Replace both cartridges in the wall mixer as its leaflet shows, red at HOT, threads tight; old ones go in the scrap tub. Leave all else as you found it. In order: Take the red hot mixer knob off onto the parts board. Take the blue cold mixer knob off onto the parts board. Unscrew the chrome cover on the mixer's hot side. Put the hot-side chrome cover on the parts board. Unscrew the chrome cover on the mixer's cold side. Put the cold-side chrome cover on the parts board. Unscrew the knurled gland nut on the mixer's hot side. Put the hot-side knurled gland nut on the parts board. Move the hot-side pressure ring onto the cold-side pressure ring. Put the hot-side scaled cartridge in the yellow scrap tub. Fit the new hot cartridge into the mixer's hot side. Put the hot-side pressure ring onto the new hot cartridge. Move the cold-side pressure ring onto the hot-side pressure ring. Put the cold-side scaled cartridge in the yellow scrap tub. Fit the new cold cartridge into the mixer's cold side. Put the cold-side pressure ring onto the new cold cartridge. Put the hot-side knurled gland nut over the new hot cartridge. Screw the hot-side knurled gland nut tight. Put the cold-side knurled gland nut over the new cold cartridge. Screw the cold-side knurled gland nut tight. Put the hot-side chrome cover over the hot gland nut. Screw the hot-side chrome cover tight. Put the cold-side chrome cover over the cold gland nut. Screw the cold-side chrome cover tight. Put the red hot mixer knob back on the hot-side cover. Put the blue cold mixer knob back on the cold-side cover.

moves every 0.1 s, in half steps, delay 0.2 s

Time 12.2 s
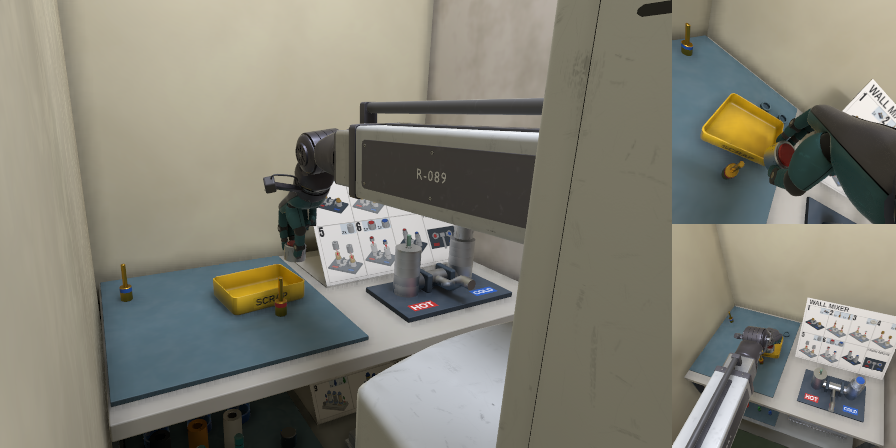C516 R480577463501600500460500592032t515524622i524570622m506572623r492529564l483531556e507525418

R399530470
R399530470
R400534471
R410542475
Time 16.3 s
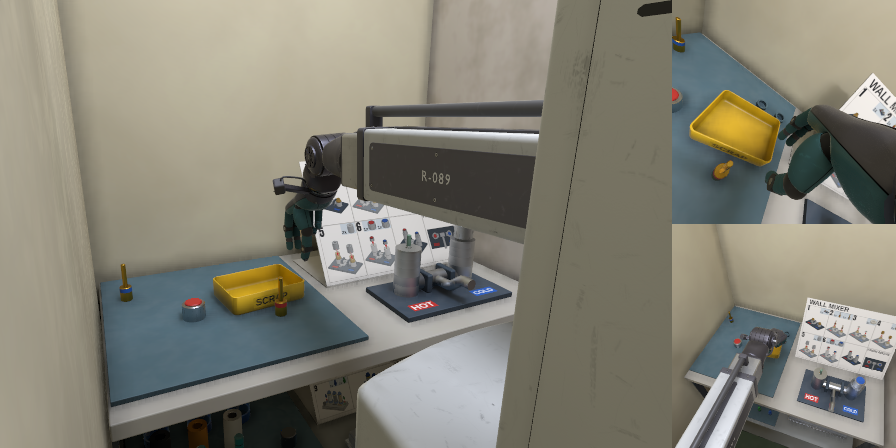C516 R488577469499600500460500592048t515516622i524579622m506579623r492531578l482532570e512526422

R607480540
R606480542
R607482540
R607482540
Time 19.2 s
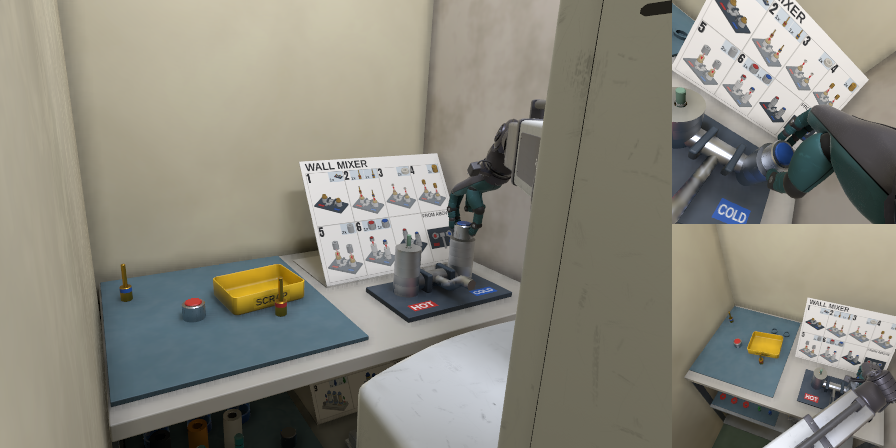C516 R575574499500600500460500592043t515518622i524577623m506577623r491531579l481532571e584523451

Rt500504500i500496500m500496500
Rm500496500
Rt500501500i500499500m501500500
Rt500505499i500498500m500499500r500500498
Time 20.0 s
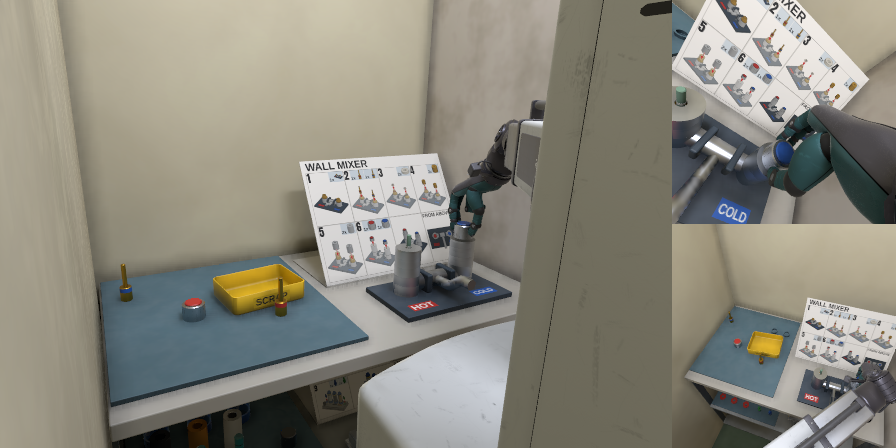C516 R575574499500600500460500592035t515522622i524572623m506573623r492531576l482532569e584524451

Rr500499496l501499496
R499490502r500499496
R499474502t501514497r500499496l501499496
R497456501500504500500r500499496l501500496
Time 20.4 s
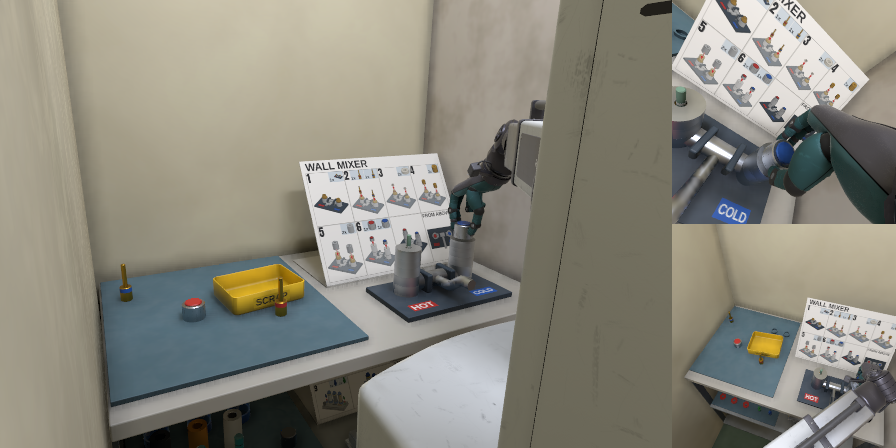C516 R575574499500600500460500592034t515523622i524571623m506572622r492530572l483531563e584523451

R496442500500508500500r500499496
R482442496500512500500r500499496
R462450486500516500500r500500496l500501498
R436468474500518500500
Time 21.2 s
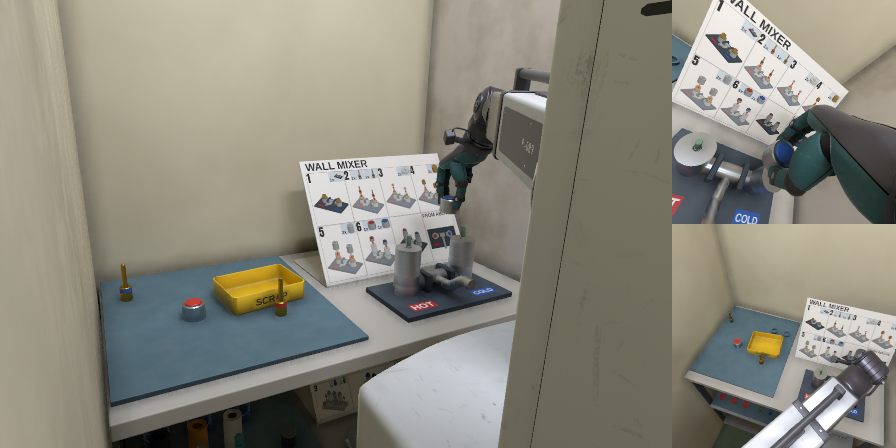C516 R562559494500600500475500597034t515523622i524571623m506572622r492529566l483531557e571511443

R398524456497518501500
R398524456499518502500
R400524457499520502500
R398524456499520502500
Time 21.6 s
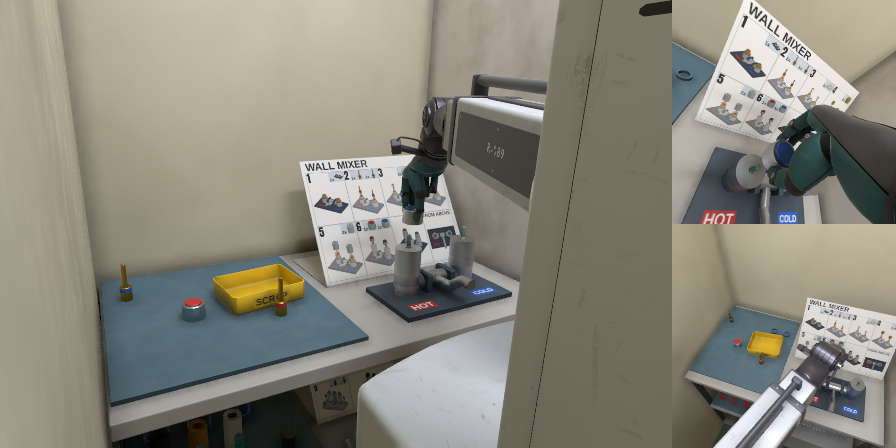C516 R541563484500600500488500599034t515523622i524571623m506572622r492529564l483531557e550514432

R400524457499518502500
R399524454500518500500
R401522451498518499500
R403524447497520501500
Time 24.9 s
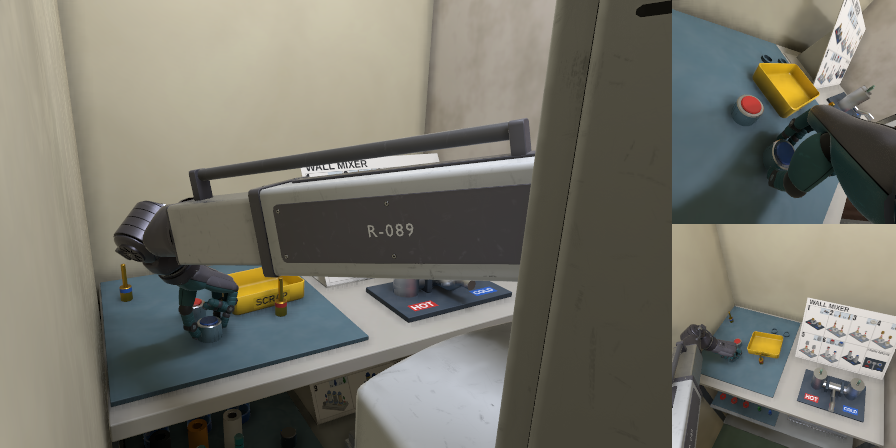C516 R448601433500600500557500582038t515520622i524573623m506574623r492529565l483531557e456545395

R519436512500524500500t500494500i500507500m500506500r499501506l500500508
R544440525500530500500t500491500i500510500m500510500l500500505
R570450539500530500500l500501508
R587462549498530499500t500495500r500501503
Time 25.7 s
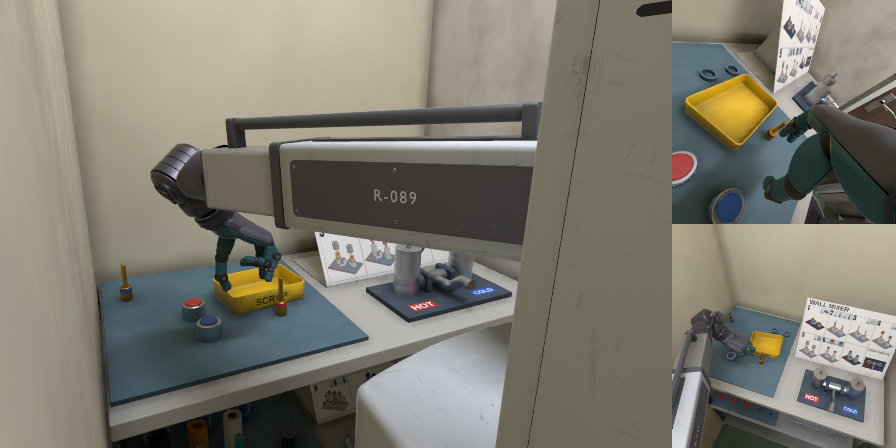C516 R467582443499600500579501561062t515509622i524586623m506587623r492530575l482532568e467530407

R597478556501530498500
R598478554501530498500
R597476553499530497500
R597476553499530497500
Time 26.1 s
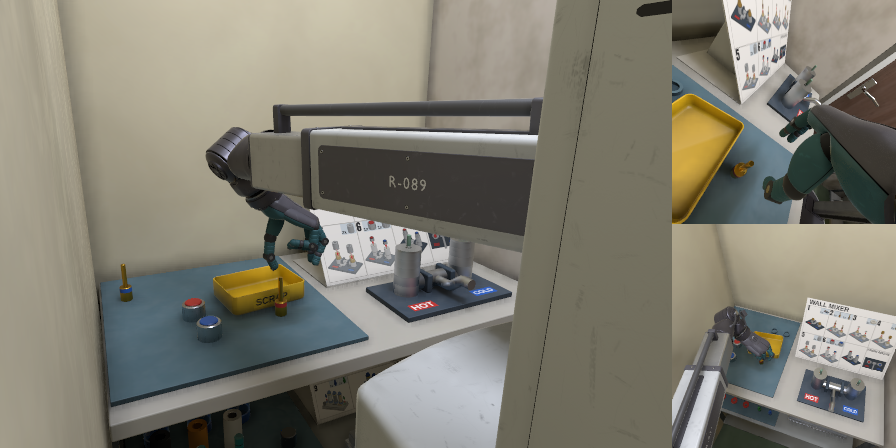C516 R487577454499600500590501543063t515509622i524586623m506587623r492531578l482532570e480526420

R596478555500530500500
R596478555500530500500
R596478555501530498500
R597478553501530498500
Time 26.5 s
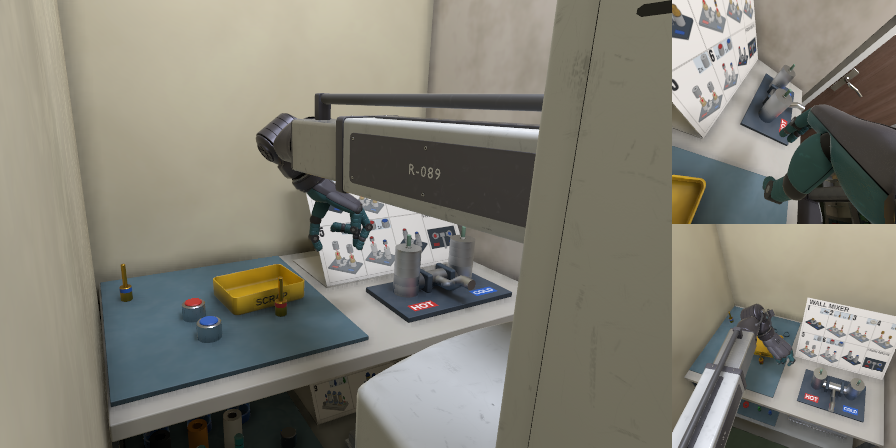C516 R507572464499600500598501522063t515508622i524586623m506587623r492531578l482532570e495522433

R597478553501530498500
R592482550499530497500
R584488547499528497500
R562500536501524498500
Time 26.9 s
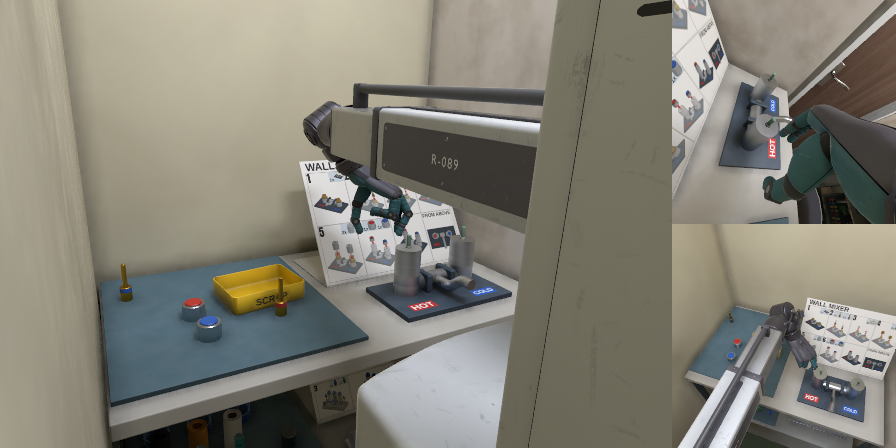C516 R530567476499600500600501497063t515508622i524586623m506587623r492531578l482532570e513517452

R540512523500520500500
R519512512
hold
R500500500501500498500
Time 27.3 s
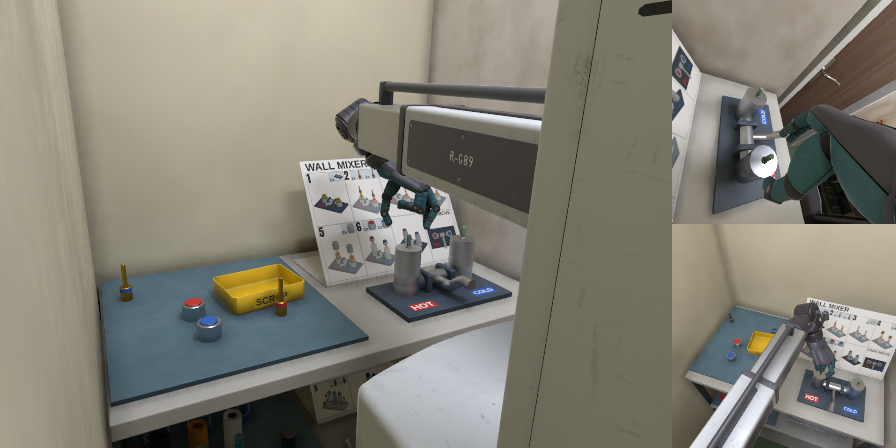C516 R542568482499600500598501481063t515508622i524586623m506587623r492531578l482532570e521518461

hold
hold
R499510502
R500522500
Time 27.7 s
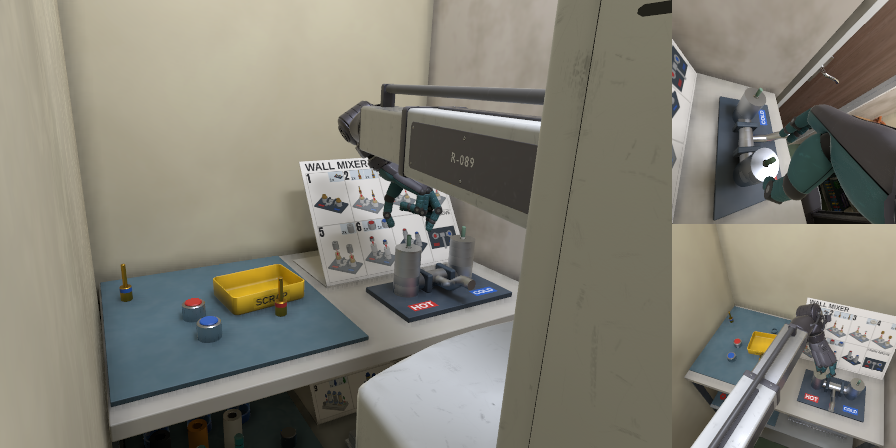C516 R542568482500600500598500480063t515508622i524586623m506587623r492531578l482532570e521518460

R500532500
R500538500
R499542502
R499542502t500501500i500499500m500498500
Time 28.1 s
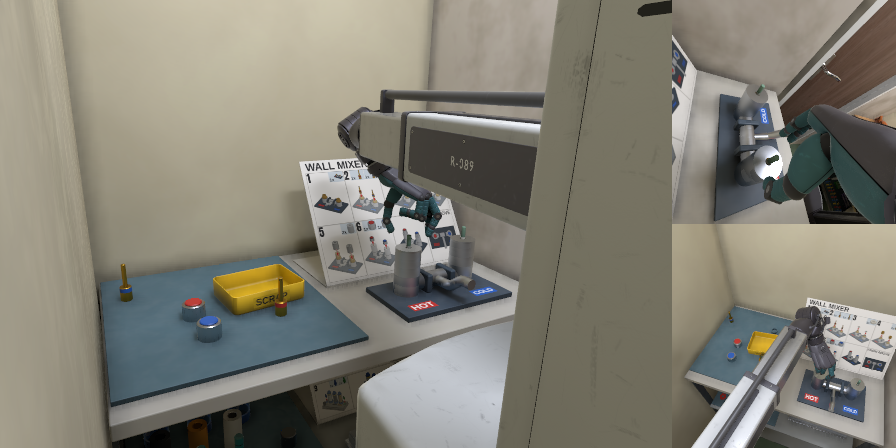C516 R542573482500600500598500481063t515508622i524586623m506587623r492531578l482532570e521523460

R502540501t500504500i500496500m500495500
R502536501
R500528500t500501500i500501500m500499500
R499520502t501509499i500496500m500496499r500499498l501500499
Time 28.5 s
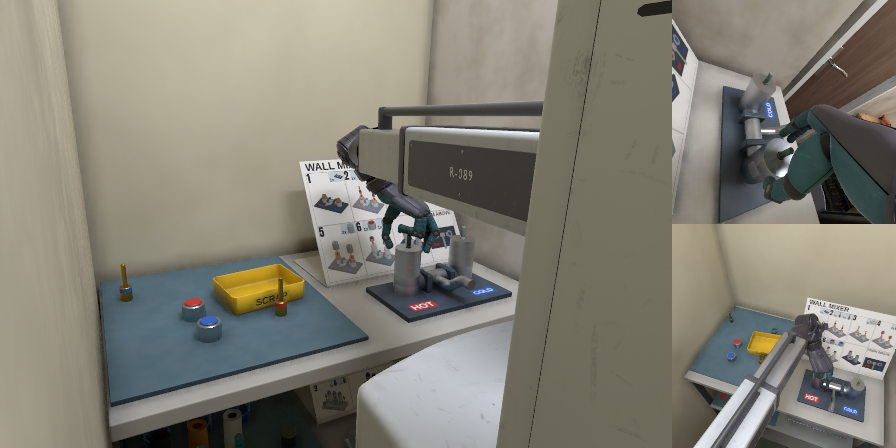C516 R542581482500600500598500481058t515510622i524584623m506584623r492531578l482532570e521530460

Rt500499500i500499500m500499500r499500500l500501501
Rt500500501i500501500m500500501
Rt500510499i499496500m500494500r500500498l500500499
Rt502530493i499486499m500484497r501499496l501499496
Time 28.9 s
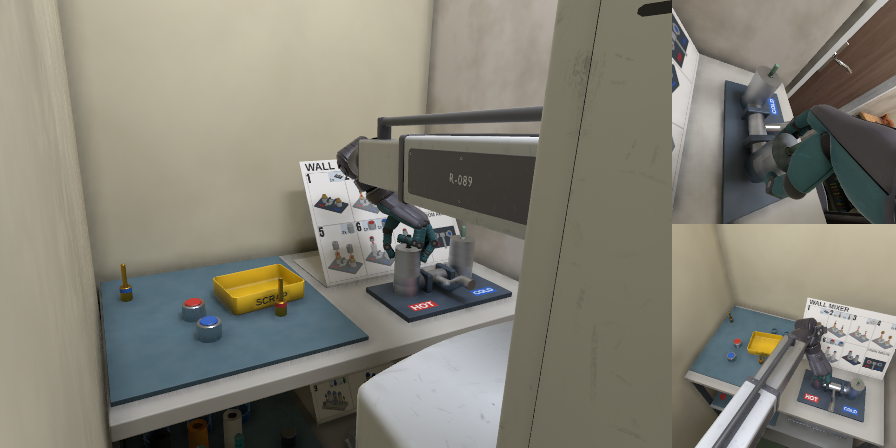C516 R542585482500600500598500481053t515514622i524581623m506582622r491531578l482532570e521532460

Rt504543484i498476497m499476493l502499496
Rr500499496l502500496
R502500501t505542483i498478496m499475492r500499496l502500496
Rr500499496
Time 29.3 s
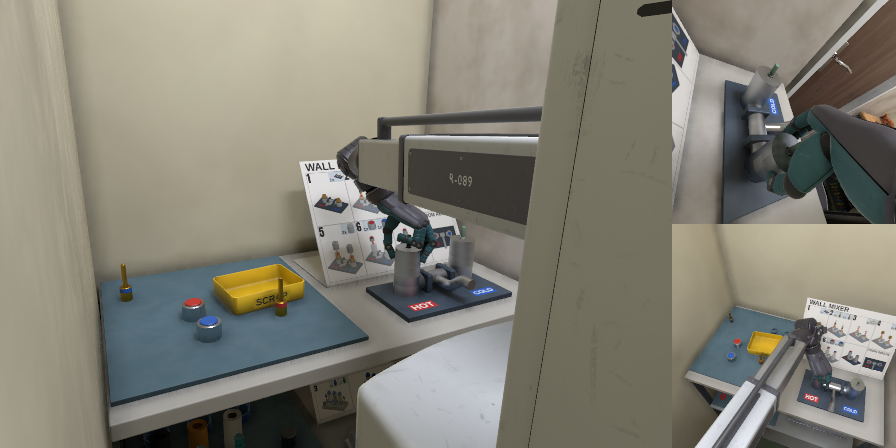C516 R542585482500600500598500481047t515517622i524579623m506579623r492530575l483531566e521532460

Rr500499496l501499496
R502500501500498500500r500499496l501499496
R502500501500494500500
R500500500500486500500t505543482r500499496l500500497
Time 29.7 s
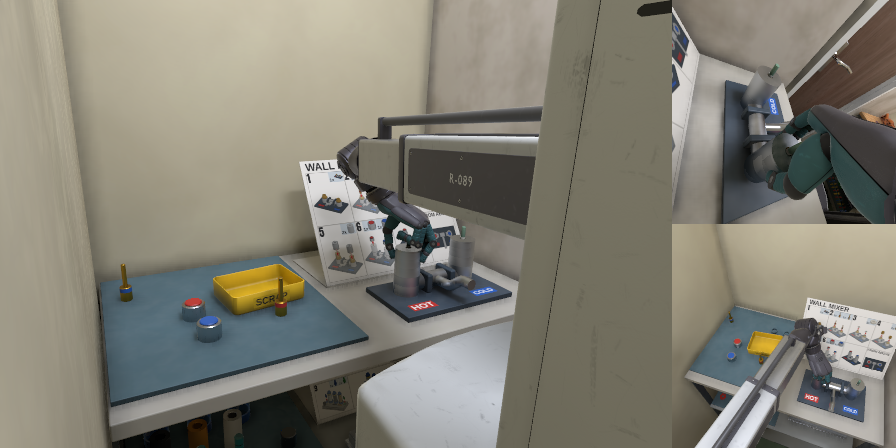C516 R542585482500600500598500481046t515517622i524578623m506579623r492529570l484531561e521532460

R499500502500474500500
R499500502501452498500r500499496l500500498
R501500503501432498500
R499500502500416500500t499542482r500500497
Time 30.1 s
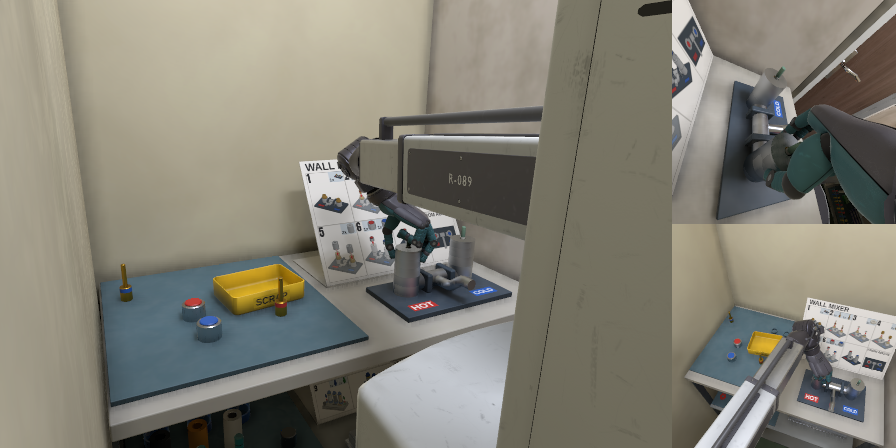C516 R542585482500600500600500501046t519517622i523579623m504578623r492528567l483531558e521532454

R498500503500404500500
R498500503503400499500
R499500502503400499500
R500500500502400501500
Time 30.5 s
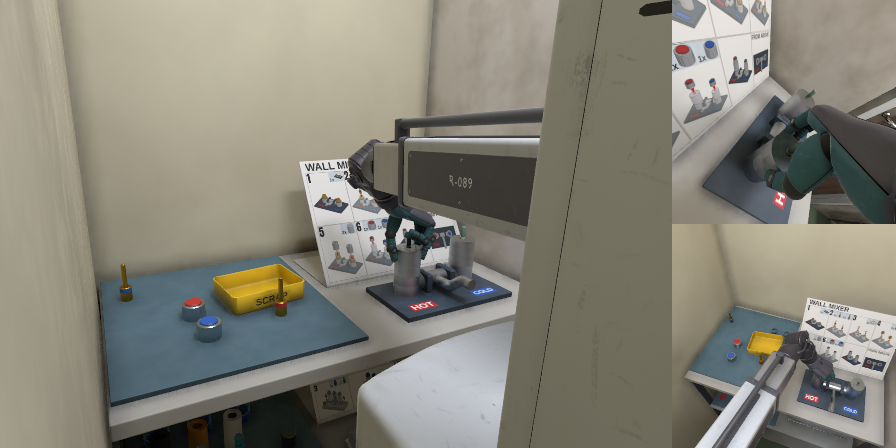C516 R542585482500600499584501555046t516517622i524578623m504578623r492528565l483530557e526532443

R500500500502400501500
R500500500502402501500
R500500500502402501500
R500500500502402501500
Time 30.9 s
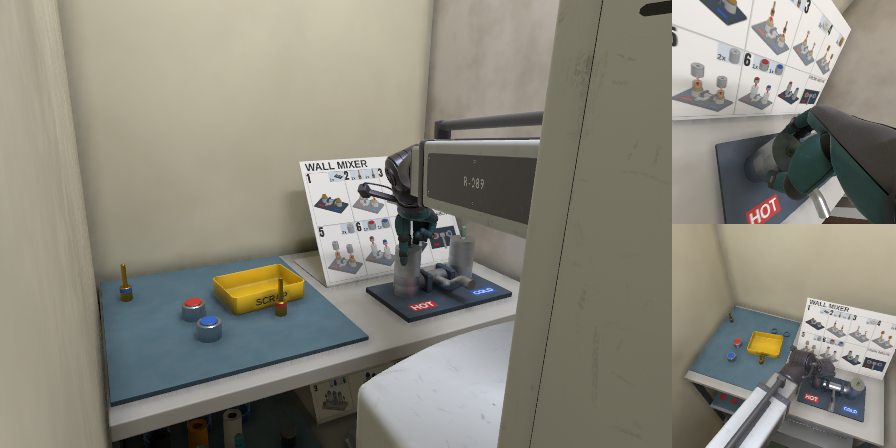C516 R541585482500600499526501597046t515517622i524578623m505579623r492528565l483530557e540532431

R502500501501402503500
R502500501501400503500
R502500501501400503500
R502500501499400502500
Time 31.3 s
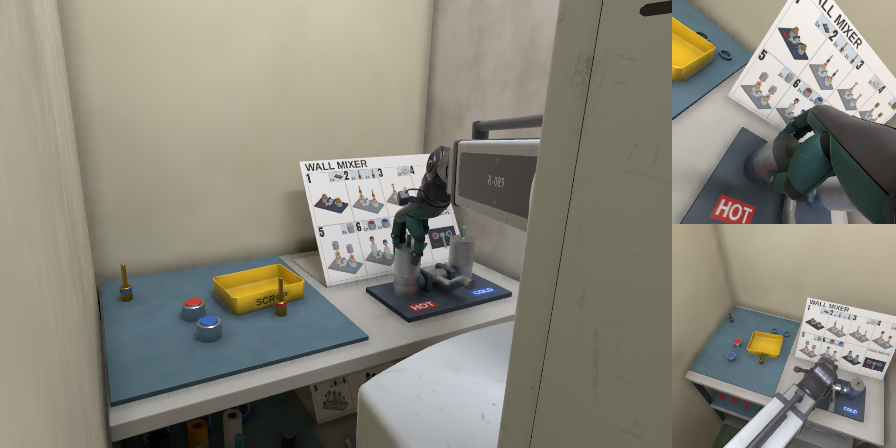C516 R542585481501600500448501586046t515517622i524578623m505579623r492528565l483530557e559532435

R501500503499402502500
R501500503498408503500
R499500502496420502500t501533489i498484498m501482495
R499500502496442502500t500512498i499495500m501494499r500500499
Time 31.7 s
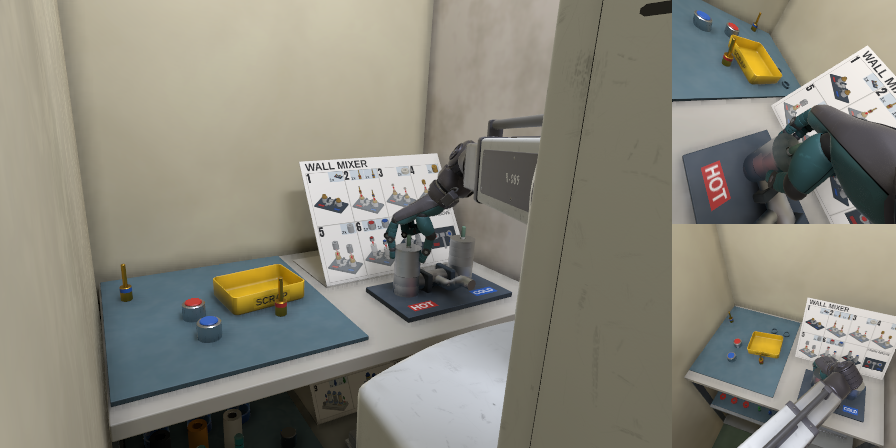C516 R542585481501600501408501540046t515517622i524578623m505579623r492528565l483530557e566532446

R499500502497464501500t500499500i500501500m500501500r500499500
R499500502497484501500r499500500
R499500502497498501500i500501500m499501500r500501500
R500500500t499500500r500501500
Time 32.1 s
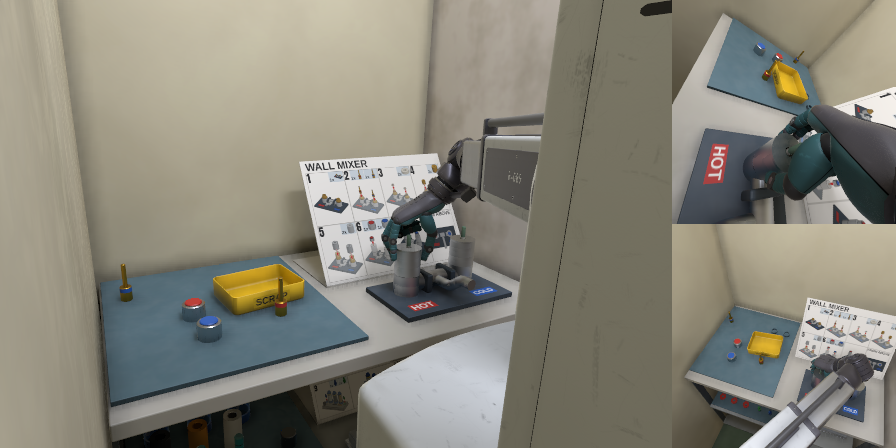C516 R542585481501600501400501504050t516515622i524579623m505580623r492528566l483530557e568532458

Rt499498500i500503500m500503500
Rt499494500i500506500m501506500r500500503l500500502
Rt500491500i500509500m501509500r499501505l499501508
Ri499508500m501509500r499501505l499500507
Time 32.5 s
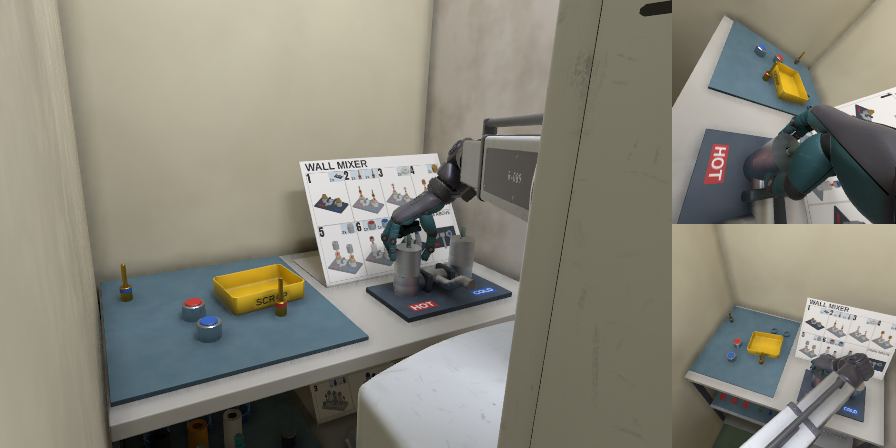C516 R542585481500600500400500504053t515513622i524581623m505582623r492528566l483530557e568532459

Rt500496500m501505500r499501504l499501509
Ri500501500m501501500r500501503l500501506
R498500499t500501500i500499500m500498500r500501503l500502506
Rr500501503l501501503
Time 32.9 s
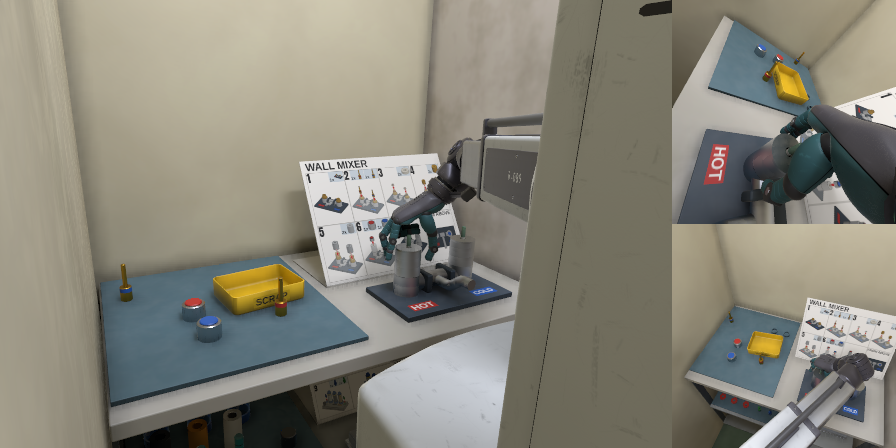C516 R542585481500600500400500504070t515505622i524590623m506591623r491530573l482531565e568532459

Rr500501503l500501502
Rl500501502
hold
R499500502500506500500
R501500503500516500500
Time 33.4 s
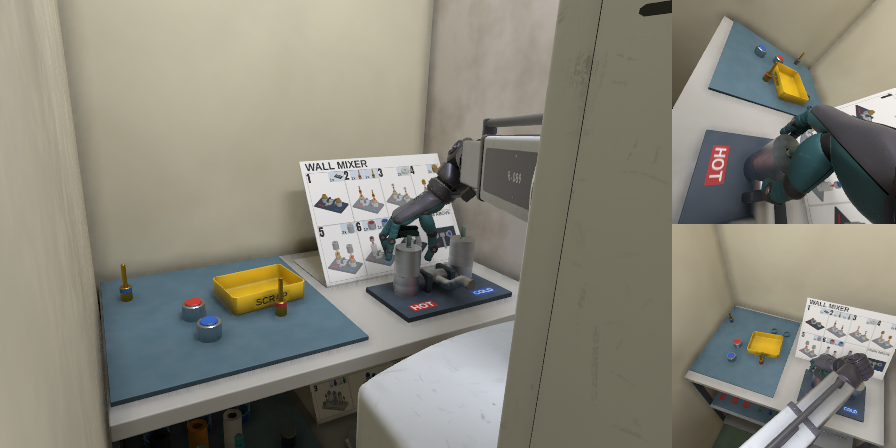C516 R542585481500600500400500504068t515506622i524589623m506589623r492531577l482532570e568532459

R501502503500536500500
R499502502500558500500
R497500501500578500500
R497500501500596500500
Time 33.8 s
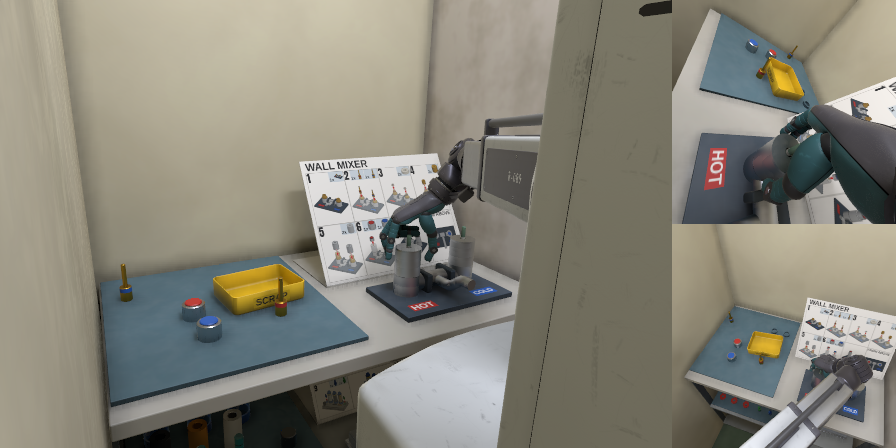C516 R542585481500600500403500523068t515506622i524589623m506589623r492531578l481533570e567532452

R497500501502608501500
R497498501503614499500
R498498503503612499500
R498498503503606499500
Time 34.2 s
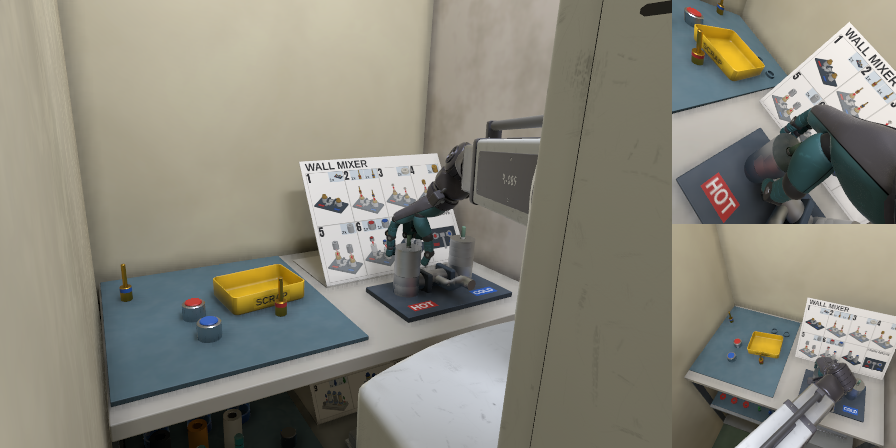C516 R542585481500600499433501574068t515506622i524589623m506589623r492531578l482533570e562532439

R498498503501604498500
R497500505501606498500
R497500505501610498500
R500500504501614498500
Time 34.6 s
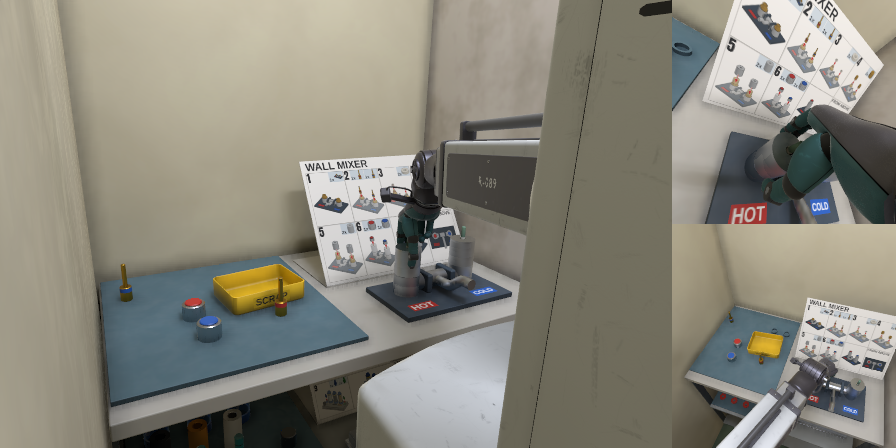C516 R542585481499600499514501599068t515506622i524589623m506589623r492531578l482533570e543532430

R501498506499614497500
R501498506499614497500
R500498504498614496500t500502500i500496500m501498500
R501500503497612498500t500505500i500493500m501495500
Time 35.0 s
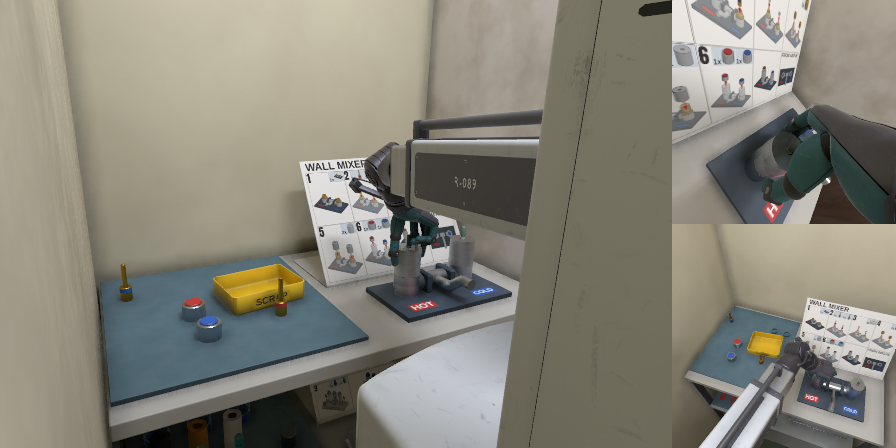C516 R542585482498600500582501558068t515506622i524589623m506589623r492531578l482533570e527532441

R501500503497608498500
R502500501498596499500i500494500m500495500
R501500503498576499500t500502500i500493500m500495500
R502500501497552501500m500495500
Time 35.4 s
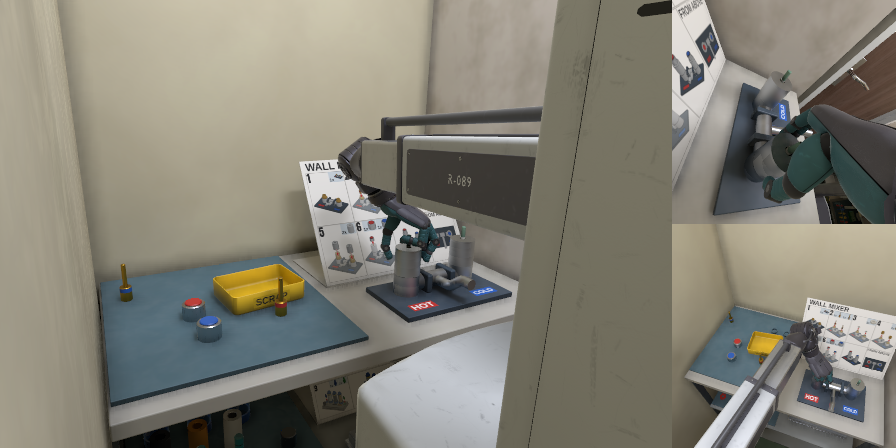C516 R542585482500600501598501483058t515510622i524583623m507585623r492531578l482533570e521532461

R502500501497530501500t500502500i500499500m500494500
R499500502497510501500t500504500m500494500
R497500501498494499500t500504500m500499500
R497500501498482499500t500505500
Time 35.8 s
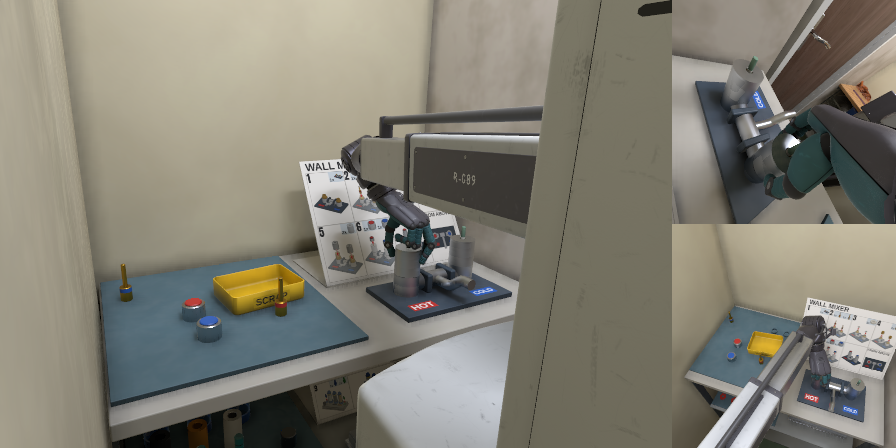C516 R542585482500600501587500452052t515512622i524579623m507580623r492531578l482533570e522532468

R499500502500468500500t500504499i499496500m500495499l501500500
R499500502500448500500t500509498i499493500m499491498r500499496l501499497
R499500502500426500500t500514497i499490499m499488497l502499496
R497500501500406500500r500499496
